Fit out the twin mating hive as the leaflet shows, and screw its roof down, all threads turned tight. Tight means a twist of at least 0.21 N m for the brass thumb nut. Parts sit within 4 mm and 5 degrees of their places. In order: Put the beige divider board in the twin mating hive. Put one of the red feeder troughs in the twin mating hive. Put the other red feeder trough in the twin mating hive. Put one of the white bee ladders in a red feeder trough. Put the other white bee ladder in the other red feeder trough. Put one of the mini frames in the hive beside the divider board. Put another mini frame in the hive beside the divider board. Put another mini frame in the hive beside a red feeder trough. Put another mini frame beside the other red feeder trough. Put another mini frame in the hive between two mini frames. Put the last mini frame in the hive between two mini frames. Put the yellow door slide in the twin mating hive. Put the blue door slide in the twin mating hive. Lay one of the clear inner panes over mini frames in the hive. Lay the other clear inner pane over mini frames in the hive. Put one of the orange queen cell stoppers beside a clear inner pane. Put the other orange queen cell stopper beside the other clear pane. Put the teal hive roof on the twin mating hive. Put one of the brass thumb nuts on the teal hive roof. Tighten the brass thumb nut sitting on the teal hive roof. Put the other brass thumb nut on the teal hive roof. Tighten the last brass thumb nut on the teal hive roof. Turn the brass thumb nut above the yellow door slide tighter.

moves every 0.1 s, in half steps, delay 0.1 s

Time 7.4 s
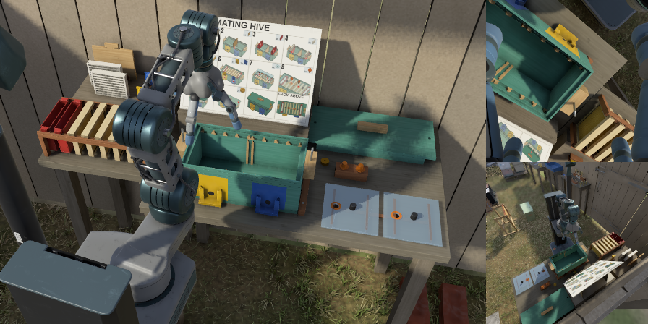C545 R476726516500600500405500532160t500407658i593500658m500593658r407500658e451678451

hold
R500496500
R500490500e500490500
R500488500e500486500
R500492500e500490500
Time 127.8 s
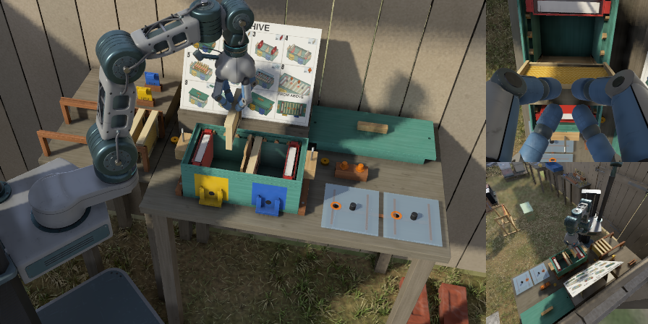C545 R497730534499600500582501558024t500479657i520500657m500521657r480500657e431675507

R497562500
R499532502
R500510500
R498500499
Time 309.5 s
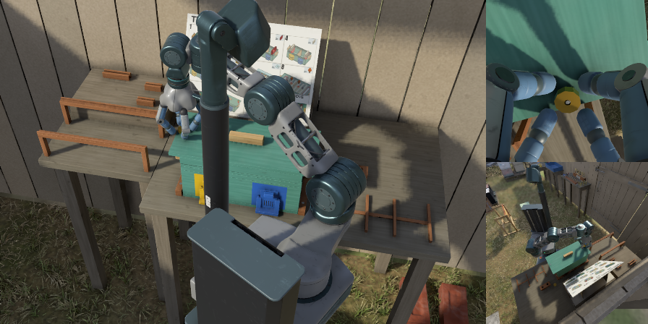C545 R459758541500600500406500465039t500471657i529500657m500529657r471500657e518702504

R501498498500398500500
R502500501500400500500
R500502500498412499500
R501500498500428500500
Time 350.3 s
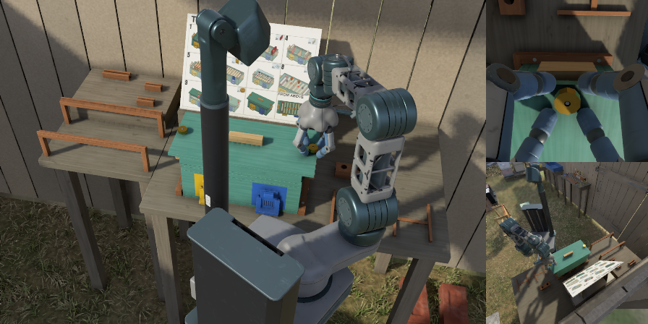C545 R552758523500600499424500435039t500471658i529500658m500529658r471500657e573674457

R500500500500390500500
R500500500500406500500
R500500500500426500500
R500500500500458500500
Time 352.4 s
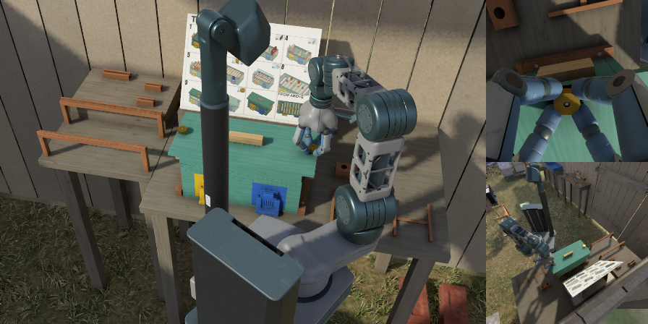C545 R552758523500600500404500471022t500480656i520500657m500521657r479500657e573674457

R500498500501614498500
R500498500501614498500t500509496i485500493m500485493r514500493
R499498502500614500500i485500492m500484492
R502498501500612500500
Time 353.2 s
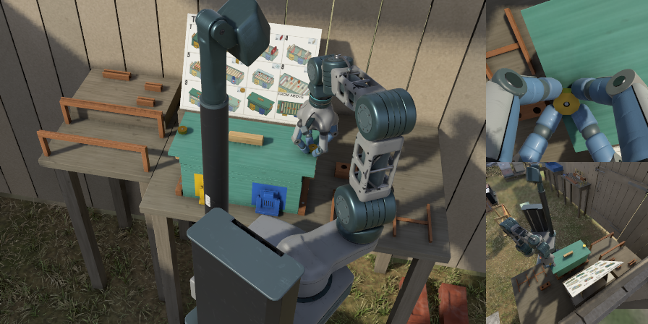C545 R552758523500600500481500598022t500479656i520500657m500520657r479500657e573674457

R500498500500614500500
R500498500500614500500
R500498500500614500500e504500501
R500498500500612500500
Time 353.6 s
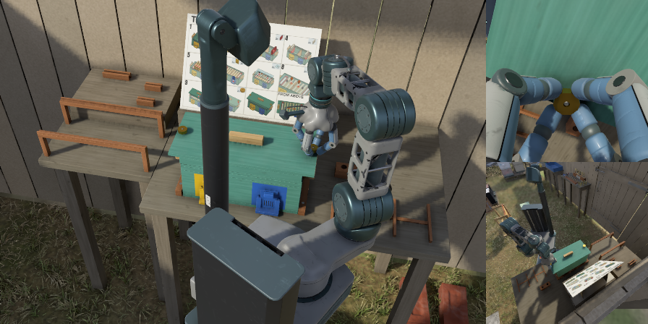C545 R552759523500600500560500580022t500479656i520500657m500520657r479500657e572674457

R501498498500612500500
R500498500500614500500
R500498500500614500500
R500498500500614500500
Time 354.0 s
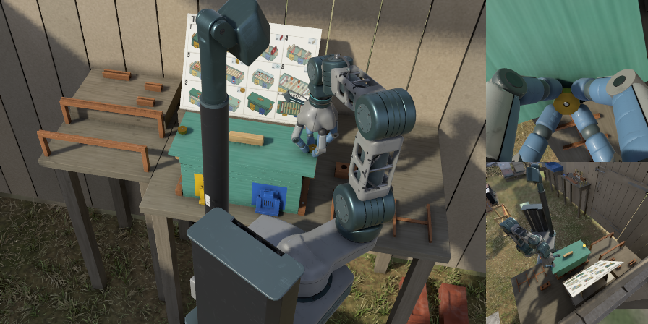C545 R552759523500600500600500510022t500479656i520500657m500520657r479500657e573674457

R500498500500614500500
R500498500500610500500
R500498500500594500500
R500498500500574500500
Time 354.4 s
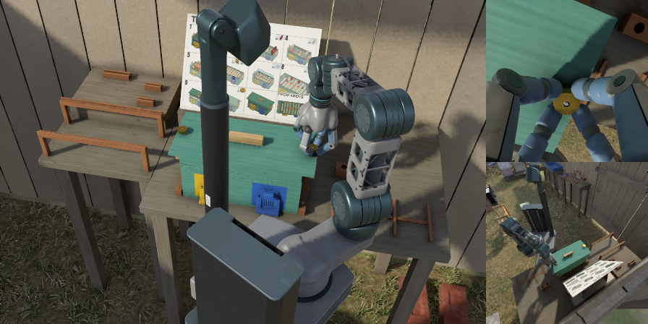C545 R552759523500600500574500433022t500479656i520500657m500520657r479500657e572674457

R500498500500542500500
R498498499501516498500
hold
hold
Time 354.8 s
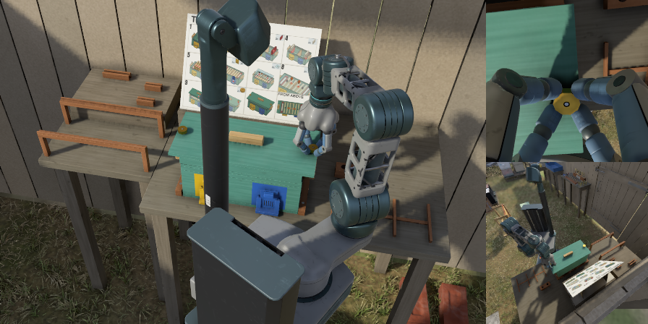C545 R552759523500600500547500412022t500479657i520500657m500520657r479500657e571674456

R500498500
hold
R500498500500498500500t500504498i492500496m500492496r508500496
R500498500500496500500t500499500i501500500m500499500r501500500
R500498500500482500500t500498500i502500500m500502500r498500500
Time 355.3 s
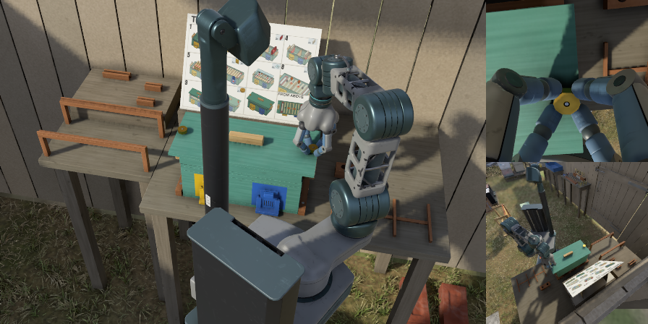C545 R552758523500600500548500412023t500479657i521500657m500521657r479500657e571674457

R500498500500456500500t500496500i504500500m500504500r496500500
R500500500500428500500
R500500500500406500500t500498500
R500500500500394500500t500499500i502500500m500502500
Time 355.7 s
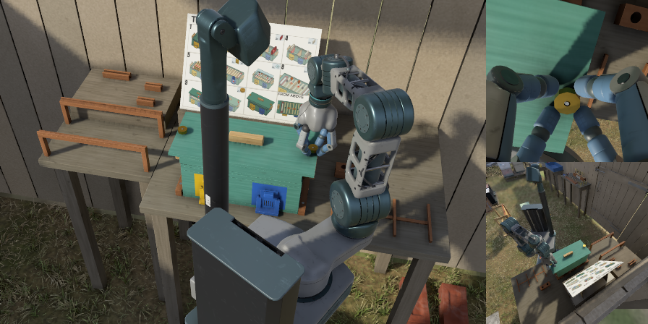C545 R552758523500600500578500437030t500475657i524500657m500524657r475500657e572674457

R501500498500390500500t500499500m500502500r499500500
R500500500499388502500i502500500r499500500
R500500500499388502500r499500500
R500500500500388500500t500499501
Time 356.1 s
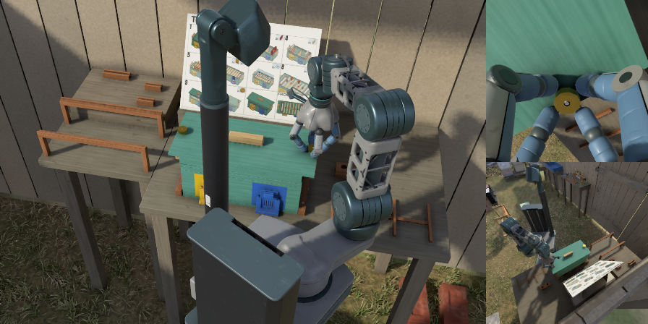C545 R552758523500600499599500513033t500474657i526500657m500526657r474500657e572674457

R500500500500388500500
R500500500500388500500
R500500500500388500500
R501500498500388500500
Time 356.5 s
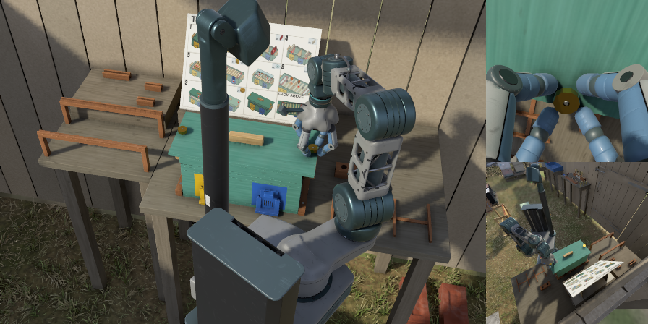C545 R552758523500600500557500582034t500473658i527500657m500526657r474500657e572674457

R500500500500388500500
R500500500500388500500
R500500500500388500500
R500500500500388500500
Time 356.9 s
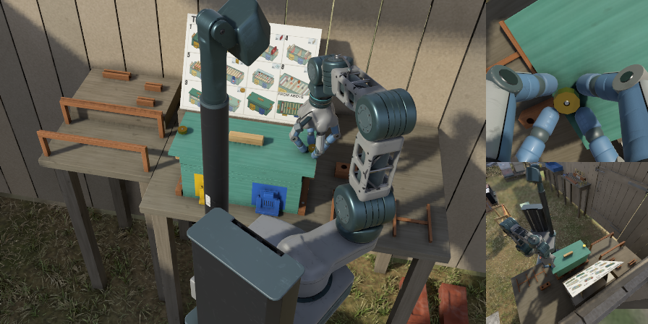C545 R552758523500600500479500598034t500473658i527500657m500526657r474500657e573674457

R500500500500388500500
R500500500500388500500
R500500500500388500500
R500500500500388500500
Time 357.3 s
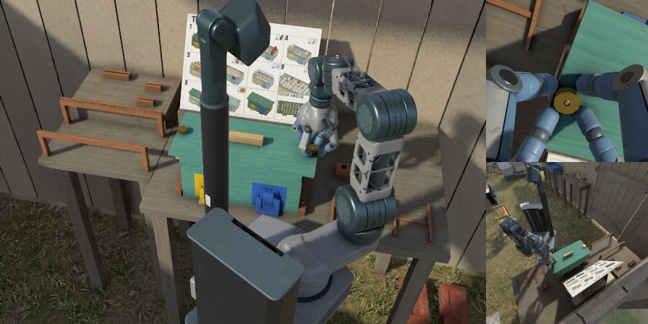C545 R552758523500600500414500550034t500473658i527500657m500526657r474500657e573674457

R500500500500388500500
R500500500500388500500
R500500500500388500500
R500500500500388500500
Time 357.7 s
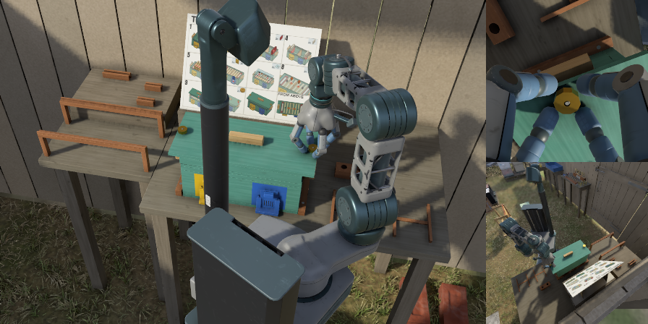C545 R552758523500600500404500471034t500473658i527500657m500526657r474500657e573674457

R500498500500388500500
R500498500500388500500
R496500502502386501500t500502499
R490500503502394501500r502500500
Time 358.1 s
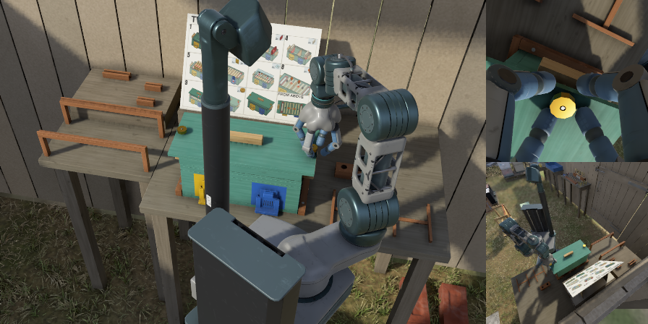C545 R554758523500600499455499411037t500470659i527500657m500526657r469500658e573674457

R480502503502408501500t500504498r507500499
R493502500500440500500t500501500
R503500500500472500500
R503500500
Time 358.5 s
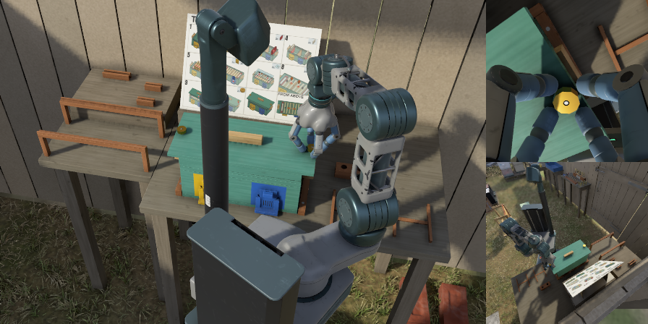C545 R552758523500600499509500400034t500474657i527500657m500526657r473500657e573674457

Rt500499500
hold
hold
Rt500505500i496500500m500496500r505500500
R500500500500502500500
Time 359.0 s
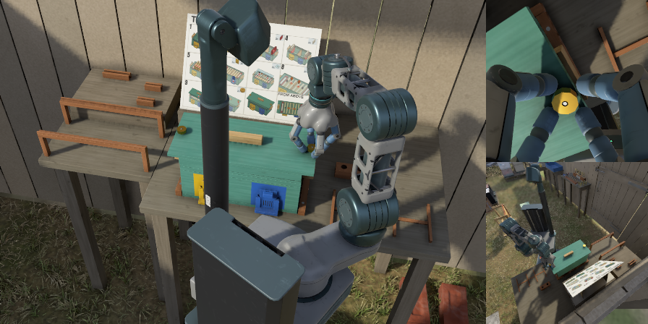C545 R552758523500600500510500401034t500473657i527500657m500526657r473500657e573674457

R500500500500504500500t500505500m500496500r505500500
R500500500500508500500t500501500i496500501m500497501r500500499
R503500500500524500500t500508496i490500495m500490495r512500494
R503500500500546500500t500515492i480500489m500480489r523500488
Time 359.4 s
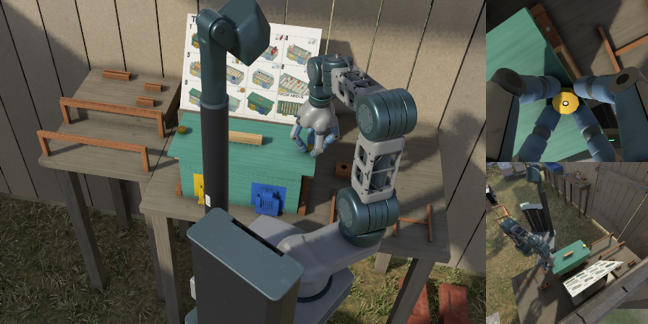C545 R552758523500600500507500400026t500477658i523500657m500522657r476500658e573674457

R503500500500576500500t500516492i479500488m500478487r525500487
R503498500500602500500t500514493i483500490m500481489r523500488
R503498500500612500500
R503498500500614500500
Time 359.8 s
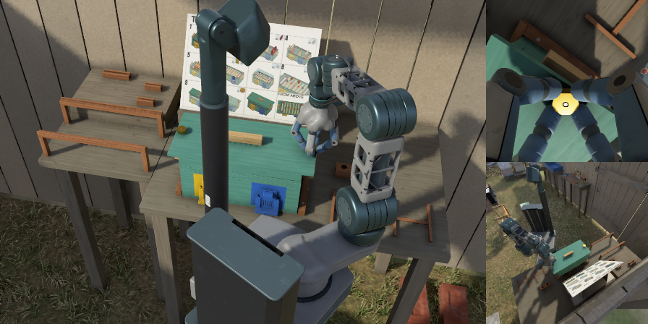C545 R552759523500600500457500410021t500479656i519500655m500520656r478500657e573674457

R503498500500616500500r523500488
R503498500498616499500
R503498500498614499500t500514493i482500490m500480488r524500487e505502504
R504498501500614500500
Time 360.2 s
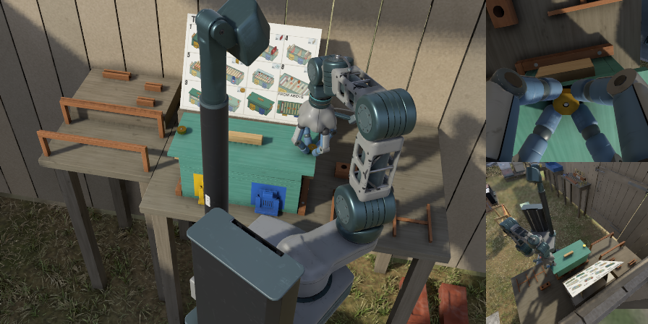C545 R552759523500600500404499471021t500480656i519500655m500520656r479500657e573674457

R506498499501616498500
R504498501498616499500
R504498501500614500500
R506498499500614500500
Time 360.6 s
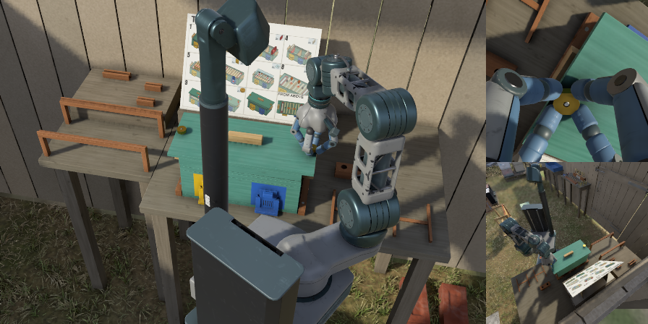C545 R552759523500600500414500551021t500480656i519500655m500520656r479500656e573674457

R506498499500616500500
R506498499500616500500
R506496499500616500500
R506496499499616502500
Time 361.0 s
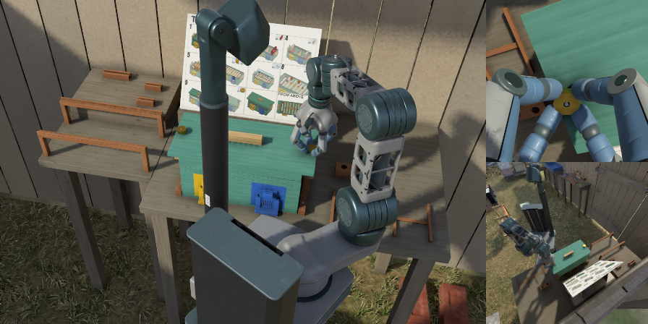C545 R552759523500600500480500598021t500480656i520500656m500520656r479500656e573674457

R506498499500614500500i480500489m500479488
R505496496500614500500
R505496496500616500500
R505496496500616500500
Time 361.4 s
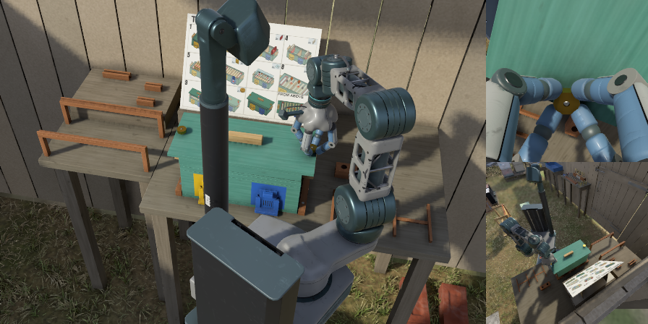C545 R552759523500600500559500580021t500480656i520500656m500520656r479500656e573674457

R504496498500614500500
R504498498500614500500
R504498498500616500500
R504496498500616500500
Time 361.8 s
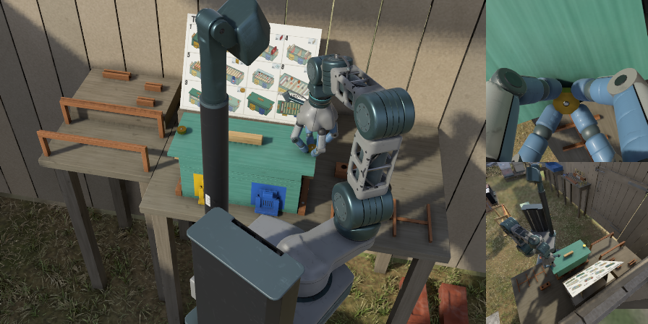C545 R552759523500600500600500510021t500479656i520500656m500519656r479500656e572673457

R504496498500614500500e504502498
R502496497501612498500
R502496497501596498500
R503498500500574500500t500516492m500480489
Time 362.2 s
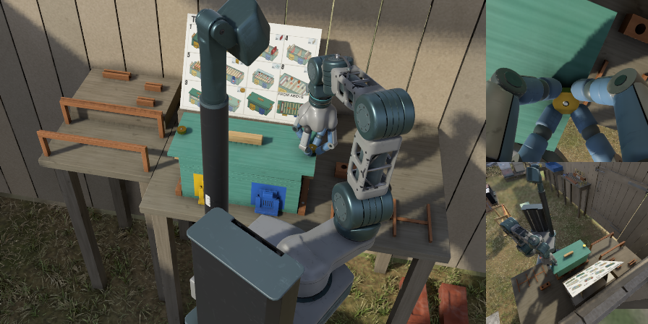C545 R552759523500600500574500433021t500479656i520500656m500519656r479500656e572674457

R504498498500544500500
hold
hold
hold
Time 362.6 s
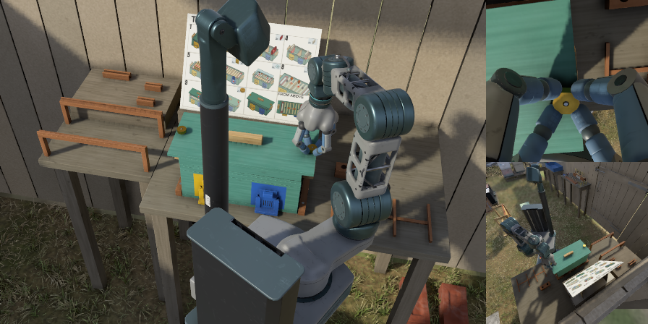C545 R552759523499600500547500412021t500479656i519500655m500519656r479500656e572674457

R503496500500498500500t500508496i490500495m500489495r513500494
R503496500500492500500t500501500i501500500m500501500r501500500
R501498498501470498500t500498500i502500500m500502500r498500500
R501498498501444498500t500496500i504500500m500504500r496500500
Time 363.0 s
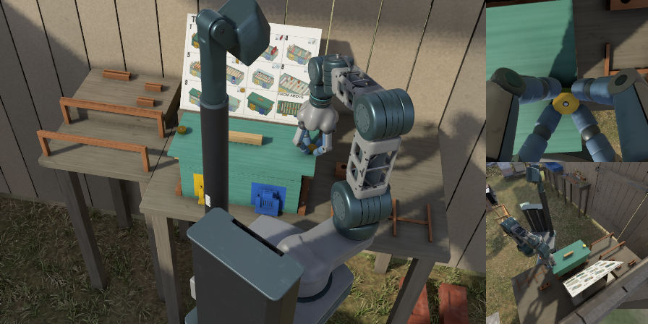C545 R552758523499600500551500414024t500478657i521500656m500521656r478500657e572674457

R501498498500416500500t500494500i506500500m500506500r494500500
R501498498500398500500t500493500i507500501m500507501r494500500
R500500500500390500500
R500500500500388500500t500498501m500503501
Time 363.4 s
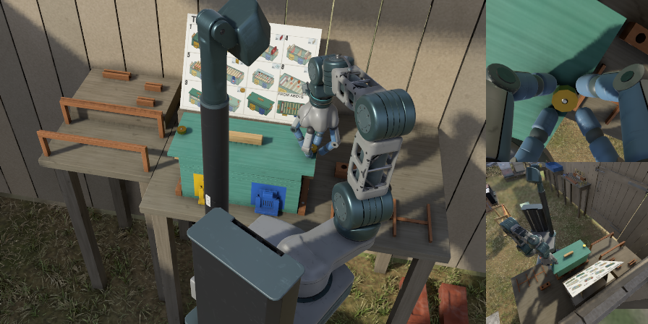C545 R552758523500600500592500461037t500471657i527500656m500527657r472500657e572674456

R500500500500388500500i502500501
R500500500500388500500
R500500500500388500500m500501500
R500500500500388500500
